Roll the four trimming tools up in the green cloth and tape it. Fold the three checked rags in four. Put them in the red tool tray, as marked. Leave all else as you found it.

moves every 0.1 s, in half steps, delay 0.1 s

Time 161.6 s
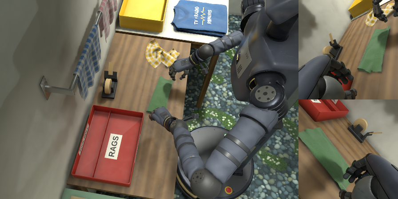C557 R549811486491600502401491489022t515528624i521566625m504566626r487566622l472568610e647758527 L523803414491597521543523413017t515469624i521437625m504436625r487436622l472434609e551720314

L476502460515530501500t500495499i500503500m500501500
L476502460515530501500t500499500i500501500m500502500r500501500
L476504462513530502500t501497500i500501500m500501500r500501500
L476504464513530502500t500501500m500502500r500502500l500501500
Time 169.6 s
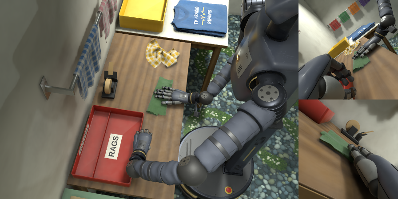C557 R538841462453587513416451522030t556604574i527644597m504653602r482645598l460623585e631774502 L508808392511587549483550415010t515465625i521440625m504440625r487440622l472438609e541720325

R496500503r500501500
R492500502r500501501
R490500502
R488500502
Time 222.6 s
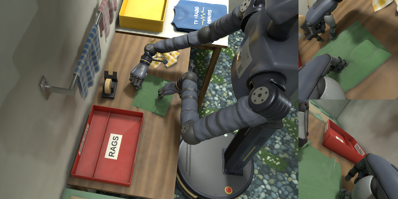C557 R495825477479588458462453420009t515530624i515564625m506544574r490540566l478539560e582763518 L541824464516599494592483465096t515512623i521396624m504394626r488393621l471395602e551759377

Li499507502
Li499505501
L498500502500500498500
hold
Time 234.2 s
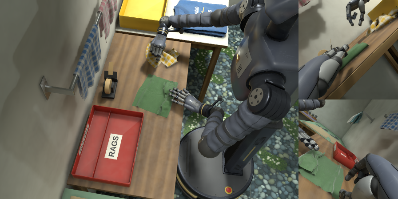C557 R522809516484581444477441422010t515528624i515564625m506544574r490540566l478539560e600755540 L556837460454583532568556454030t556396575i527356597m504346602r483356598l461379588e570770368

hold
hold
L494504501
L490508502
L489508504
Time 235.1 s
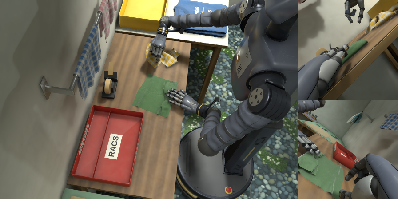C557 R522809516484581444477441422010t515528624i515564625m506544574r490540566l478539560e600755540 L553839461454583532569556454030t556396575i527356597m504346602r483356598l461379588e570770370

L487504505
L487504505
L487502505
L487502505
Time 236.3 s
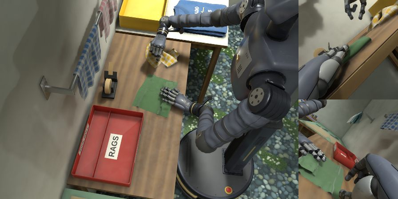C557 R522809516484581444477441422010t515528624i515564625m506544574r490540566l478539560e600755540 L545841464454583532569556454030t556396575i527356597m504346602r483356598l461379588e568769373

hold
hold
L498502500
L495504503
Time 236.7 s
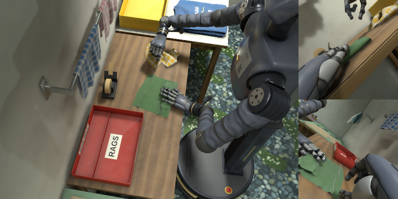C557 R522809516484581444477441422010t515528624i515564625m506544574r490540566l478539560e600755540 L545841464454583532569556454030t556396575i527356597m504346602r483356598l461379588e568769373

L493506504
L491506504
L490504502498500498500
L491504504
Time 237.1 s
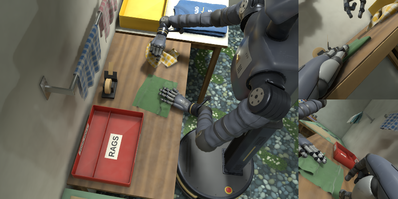C557 R522809516484581444477441422010t515528624i515564625m506544574r490540566l478539560e600755540 L543842465454583532569556453030t556396575i527356597m504346602r483356598l461379588e568769374

L490504502
L491504504
L490504502
L490502502498498498500
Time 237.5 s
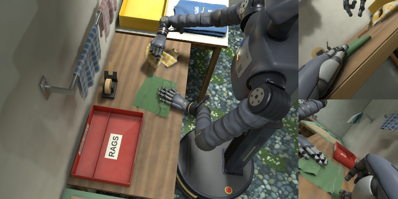C557 R522809516484581444477442422010t515528624i515564625m506544574r490540566l478539560e600755540 L541843466454583531569555453029t555396574i527356597m504346602r483356598l461379588e567769375

L490502502
L491502504
L491504504
L490504502498500498500
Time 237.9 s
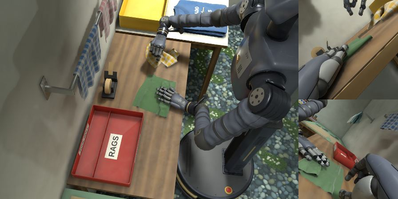C557 R522809516484581444477441422010t515528624i515564625m506544574r490540566l478539560e600755540 L539842467455584531570555454029t555396574i527356597m504346602r483356598l461379588e567769376

L490504502
R500500500 L488504502
L488504502498500498500
L488504502t501501502
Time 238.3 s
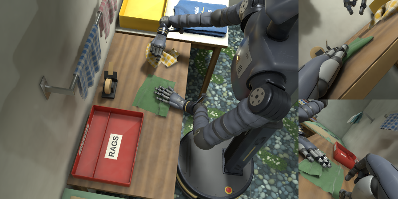C557 R522809515484581444478441422010t515528624i515564625m506544574r490540566l478539560e600755540 L537842467455584530570554453029t555395573i527356597m504346602r483356598l461379588e566768376

L488504502
L489504504t501502502
L490504502t499501502
L496504501498500498500t497500503
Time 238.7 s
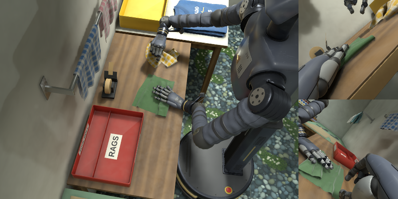C557 R522809515484581444477441422010t515528624i515564625m506544574r490540566l478539560e600755540 L535842468456584530570554453030t556396574i527356597m504346602r483356598l461379588e565768377

Lt499501502
hold
Lt504503502
Lt504502502
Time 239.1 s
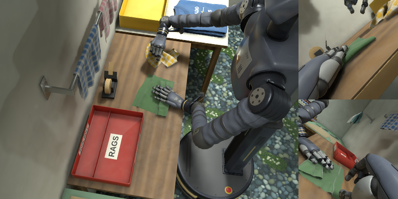C557 R522809515484581444477442422010t515528624i515564625m506544574r490540566l478539560e600755540 L535842468456585530571553453029t553396575i527356597m504346602r483356598l461379588e565768377

Lt502502501
Rt500499500i500502500 Lt502502501
R499498494502500500500 L498496498496500499500t502501501
R499496484506498499500t500497500i500504500 L497484496495502497500t499500501
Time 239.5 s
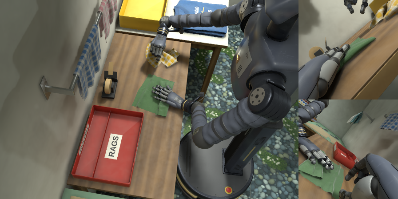C557 R522809515484581444477442422011t515528624i515565625m506544574r490540566l478539560e600755540 L535842468457585530571553453031t558398574i527356597m504346602r483356598l461379588e565768377

R498494472512494498500t500495500i500505500 L497466495493506495500t500500501
R497492464516492497500t500497500i500503500 L496452491491510494500t498499499
R498494460516494497500t500495500i500505500 L487450476490518492500t499499499e447464448
R498498462516494497500t500497500 L479454457490526490500t498499499e435448434
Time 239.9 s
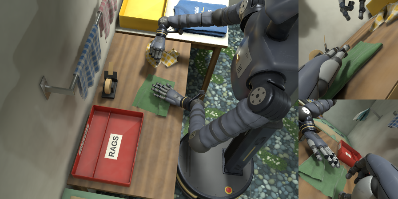C557 R522808509488587452480450415018t515524624i515570625m506544574r490540566l478539560e602754541 L534833466463589527569546444031t556397575i527356597m504346602r483356598l461379588e557763368

R499500465516494497500t500494500i499506500 L465458440488528490500e433434420
R498500468516494497500t500497500i499503500 L457462427488530490500e436426417
R500502469516494497500t500494500i500505500 L449468419490530490500e443418418
R500502471518494496500t500497500i500502500 L446472417489530488500e450412426
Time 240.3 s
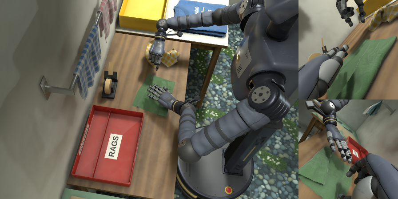C557 R522809502493592462483461409026t515518624i515576625m506543574r490540566l478539560e601753542 L526825451475593526558536427030t555396575i527356597m504346602r483356598l461379588e544748351

R498504472518494496500t500494500i500506500 L446476425487528488500e458416445
R498504472516494497500t500498500i500503500 L449482439488528490500e462422465
R498506470516496499500t500494500i500506500 L459490461488528490500
R498506470516496499500t500497500i500502500 L467496480488530492500
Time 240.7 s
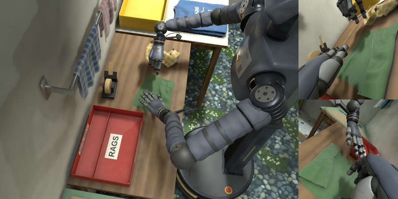C557 R522810497496596472486472405033t515514625i515580625m506543574r490540566l478539560e600753542 L517822438486596523545527415030t555396575i527356597m504346602r483356598l461379588e537735343

R498506468516494499500t500495500i500505500 L475500497487530495500
R500508467516494499500i500502500 L478504502487530497500
R499512465516494499500t500495500i500505500 L481506506487530497500
R497514466516494499500t500497500i500503500 L483510506487530497500
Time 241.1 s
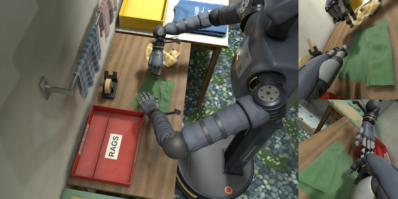C557 R522812491498599484489484402040t514509625i515585625m506543574r490540566l478539560e597753541 L512822437494599516525517405030t555396575i527356597m504346602r483356598l461379588e530725348

R499516465516496499500t500496500i500504500 L484514511487528497500
R499516465516496499500i500503500 L486520513487528497500
R498516468514494499500t500496500i500503500 L491520514487526498500
R498516472512496498500i500503500 L493520514489524498500
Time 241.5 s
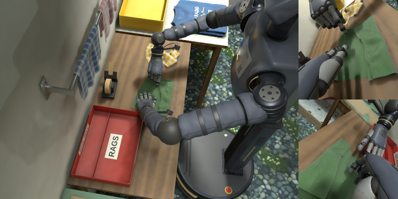C557 R521815484499600496493496400047t515505625i515589625m506543574r490540566l478539560e593755538 L509826439499600507505507400030t555396575i527356597m504346602r483356598l460379587e526721360

R498512480510498498500 L494516511492518500500
R502508487506498499500 L498512509496510499500
R501502494 L501506504498504500500
hold
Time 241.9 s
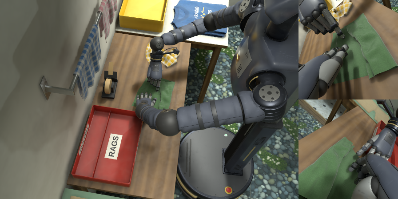C557 R521818480500600502495502400050t515502625i515592625m506543574r490540566l478539560e590756535 L508829441500600502494502400030t555396575i527356597m504346602r483356598l460379587e525722368

L500500500500500500500
R500500500
hold
hold
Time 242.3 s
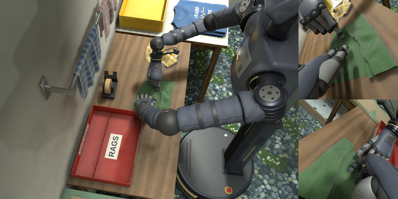C557 R521817480500600502495502400050t515502625i515592625m506543574r490540566l478539560e589756535 L508829441500600502493502400030t555396575i527356597m504346602r483356598l460378587e525722369

R502506500 L502502500
R502512500502498500500 L502506500l500500499
R504520499 L500510500l500499498
R502524500500498502500 L500514500502500500500
R504528499500496500500 L500516500
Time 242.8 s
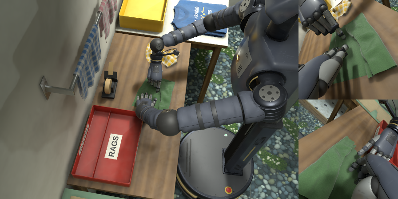C557 R521820480500600503496503400050t515502625i515592625m506543574r490540566l478539560e589757534 L508830441500600502494502400030t555396575i527356597m504346602r483356598l461380588e525723369

R506528499 L500514500
R504522497500498500500 L502510500
R502516500500498502500 L500508500502500500500
hold
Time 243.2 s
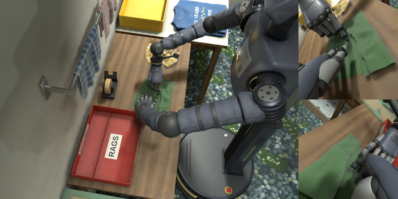C557 R522825480500600503498503400050t515502625i515592625m506543574r490540566l478539560e589758532 L508833441500600503494503400030t555396575i527356597m504346602r483356598l461380588e527726369

R502502500
hold
hold
hold
L500502500
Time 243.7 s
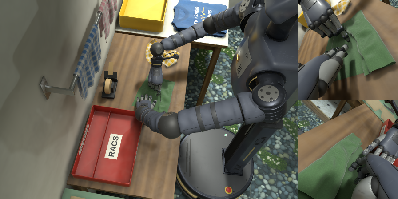C557 R522826480499600503498503400050t515502625i515592625m506543574r490540566l478539560e590758532 L508833441500600504494504400030t555396575i527356597m504346602r483356598l461379588e527728369

L500504500
L502508500
L500508500
L500508500
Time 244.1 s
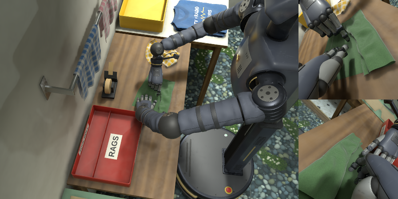C557 R522826480499600503498503400050t515502625i515592625m506543574r490540566l478539560e590758532 L508834441500600504494504400030t555396575i527356597m504346601r483356598l461379588e527728369

hold
L502506500m500502503
Lm500503504
hold
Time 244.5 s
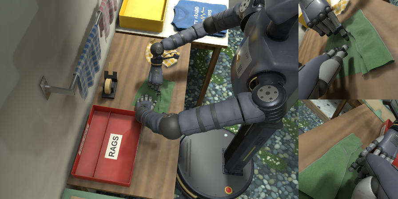C557 R522826480499600503498503400050t515502625i515592625m506543574r490540566l478539560e590758532 L508835441500600505494505400031t555396575i527356597m504344599r483356598l461379588e528730369

L500504500m500505505
Lm500505506
Lm500506506
Lm500506507
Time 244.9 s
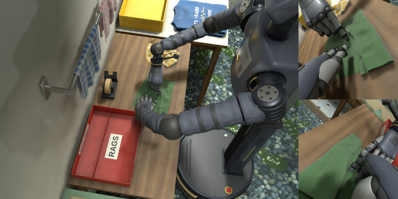C557 R522826480499600503498503400050t515502625i515592625m506543574r490540566l478539560e590758532 L508835442500600505494505400031t555396575i527356597m504344599r483356598l461379588e528730369

R500500498500502498500 Lm500507507
R502502498498504498500 L500506498
R504502497498506498500 L500508498m500507508
R507502496498506498500 Lm500507508
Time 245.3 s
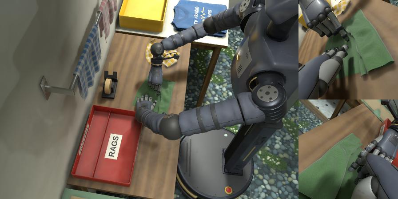C557 R523827479500600502496502400050t515502625i515592625m506543574r490540566l478539560e590758532 L508835442500600506493506400031t555396575i527356597m504345599r483356598l461379588e528730369

R505500497500508500500 L499508496m500508509
R505500497500508500500 Lm500508509
R505500497500508500500 Lm500509510
R505502497500508500500
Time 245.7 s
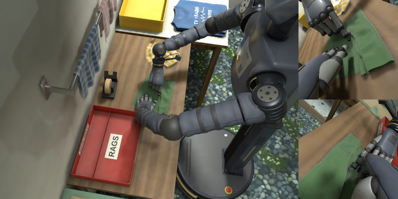C557 R524827479501600501491501400050t515502625i515592625m506543574r490540566l478539560e592759532 L508836442500600506493506400031t555396575i527356597m505345599r483356598l461379588e529731368

R505500497500508500500 L502508498m499510511
R505500497500508500500
R507500496500508500500
R507502496500510500500 Lm500510511
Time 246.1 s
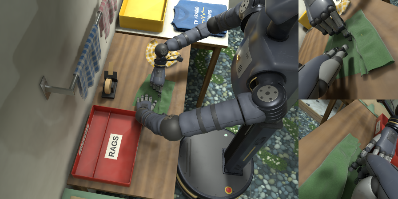C557 R526827478501600501484502401050t514502625i515592625m506543574r490540566l478539560e595759533 L508835442500600507493507400031t555396575i527356597m504345600r483356598l461379587e529731368

R505500497500510500500 Lm500511511
R507500496500508500500
R507500496500508500500 Lm500511511
R507500496500508500500 Lm500511511
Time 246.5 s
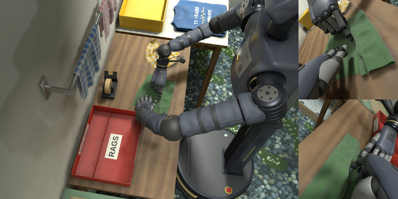C557 R527827477501600501478501402050t514502625i515592625m506543574r490540566l478539560e597760534 L508835442500600507493507400030t555396575i527356597m504346601r483356598l461379587e529731368

R508500498500508500500e510496508
R510500498500508500500
R510502498500508500500 Lm500512512
R509502496500508500500
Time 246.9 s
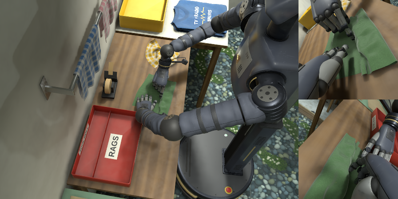C557 R529827476501600501472502404050t514502625i515592625m506543574r490540566l478539560e601759535 L508835442500600507493507400030t555396575i527356597m504346601r483356598l461378587e529731368

R509500496500508500500
R510500498500508500500 Ll500500499
R508500498500506500500 Ll500499498
hold
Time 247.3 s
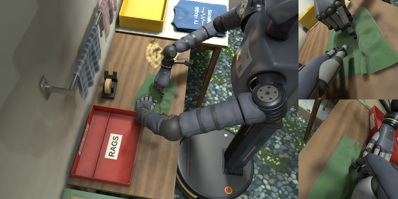C557 R531827476501600501467501406050t514502625i515592625m506543574r490540566l478539560e603759536 L508835442500600507493507400030t555396575i527356597m504346601r483356598l461380588e529731368

hold
Lm500513512
Lm500513513
hold
L499508494
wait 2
R499500504
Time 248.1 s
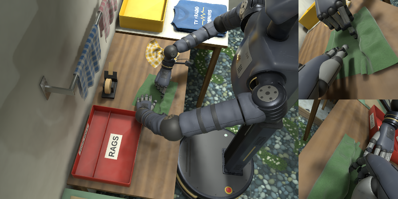C557 R532827476501600501466502406050t514502625i515592625m506543574r490540566l478539560e603759536 L508835442500600507493507400030t555396575i527356597m504347602r483356598l461379588e529731368

R502500510
R503500514
R503500514 Ll499498497
R505500513
